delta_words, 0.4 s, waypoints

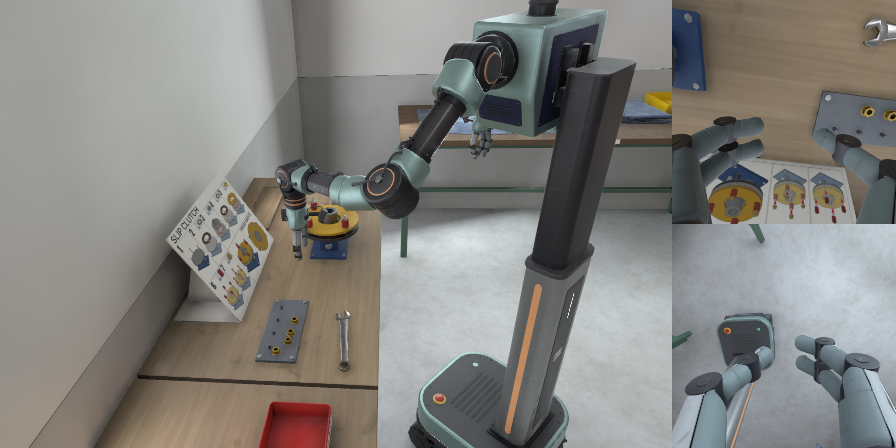R 503 659 1624, 0 100 0, 74 0 67, 22, tips 0 -20 145, 12 19 146, -12 19 147. L -133 718 1098, 0 100 0, -1 0 -100, 45, tips 0 37 136, 12 -25 130, -12 -26 131. Base. Camera 1699, -2 50 87, 100 4 0

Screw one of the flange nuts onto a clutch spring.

R right 0 close 1t500500500i500499499m500500500 L left 11 down 45 near 107 cw 43 close 14t500487493i500502500m500502500 B500500500
